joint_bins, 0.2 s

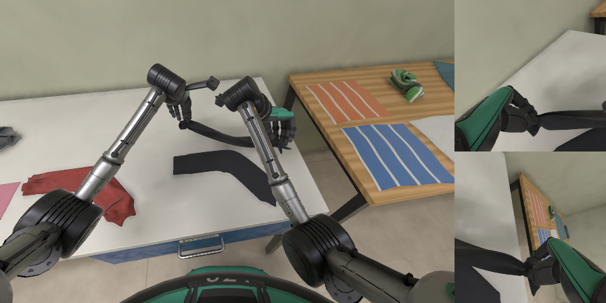R joints 29 -10 -23 91 -47 -115 37, 477 -149 931, -29 -31 -91, 74 -68 -1, 0, tips 14 39 125, 22 51 126, 6 51 126, -13 47 122, -28 49 109. L joints 38 17 -32 94 9 -87 40, 578 133 933, 0 0 -100, -99 -17 0, 0, tips 15 -40 125, 21 -52 126, 6 -50 125, -13 -47 121, -28 -49 110. Torso joints 310. Base. Head 0 49. Camera 104 0 1359, 61 0 -79, 0 -100 0

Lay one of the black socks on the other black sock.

126 125 130 126 120 130 121 1 128 128 128 128 128 128 128 128 128 128 128 128 128 128 128 126 127 126 131 125 127 132 0 128 128 128 128 128 128 128 128 128 128 128 128 128 128 128 128 128 128 128 128 128
